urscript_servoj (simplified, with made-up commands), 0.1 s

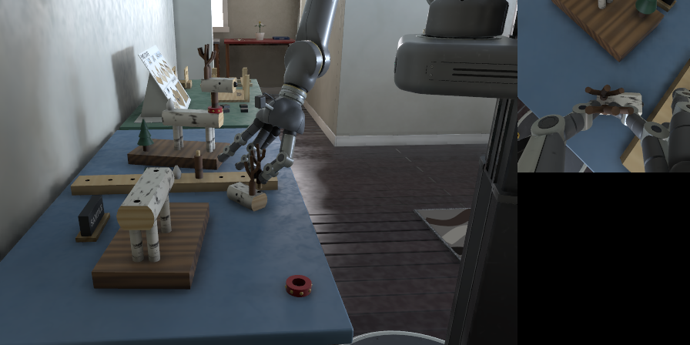R joints 53 58 35 138 -5 -12 9, 433 43 84, 27 44 -86, 86 -52 0, 8, tips 0 -15 175, 30 108 170, 0 16 177, -30 105 172. Torso joints 902. Camera 164 927 438, 28 -89 -36, -96 -30 0
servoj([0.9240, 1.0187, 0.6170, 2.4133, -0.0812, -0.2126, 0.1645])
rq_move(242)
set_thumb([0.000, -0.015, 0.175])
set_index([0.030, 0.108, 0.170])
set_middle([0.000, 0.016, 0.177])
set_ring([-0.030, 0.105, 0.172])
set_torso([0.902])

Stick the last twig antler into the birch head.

servoj([0.9175, 1.0195, 0.6124, 2.4191, -0.0757, -0.2342, 0.1672])
rq_move(255)
set_thumb([0.000, 0.007, 0.164])
set_index([0.030, 0.108, 0.171])
set_middle([0.000, -0.020, 0.158])
set_ring([-0.030, 0.109, 0.170])
